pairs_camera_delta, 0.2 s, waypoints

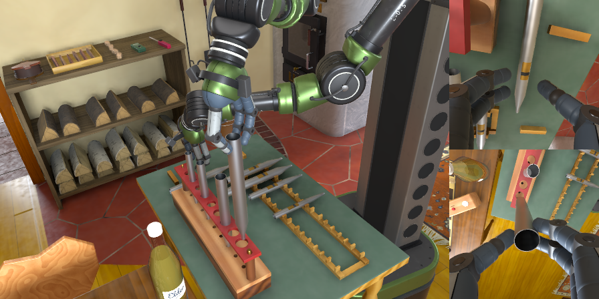R 15 -15 687, 12 79 60, 61 -53 59, 17, tips 0 -17 145, 12 18 147, -12 17 146. L -85 32 1168, 7 76 64, -57 -49 65, 30, tips 0 24 146, 12 -23 147, -12 -23 146. Base. Camera 767, -8 -82 -56

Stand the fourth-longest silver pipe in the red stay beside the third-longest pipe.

R: position x=+0 y=+11 z=+6 rotation rx=+0.9 ry=-0.4 rz=+0.5 grip=-15 thumb thumb_x=+0 thumb_y=+17 thumb_z=-7 index index_x=+0 index_y=-16 index_z=-6 middle middle_x=+0 middle_y=-11 middle_z=-4 | L: position x=+0 y=+12 z=+13 rotation rx=-2.7 ry=+1.6 rz=+0.7 grip=+1 thumb thumb_x=+0 thumb_y=+0 thumb_z=-1 index index_x=+0 index_y=-1 index_z=+0 middle middle_x=+0 middle_y=-1 middle_z=+0 | base forward=+0 left=+0 turn_left=+0.0
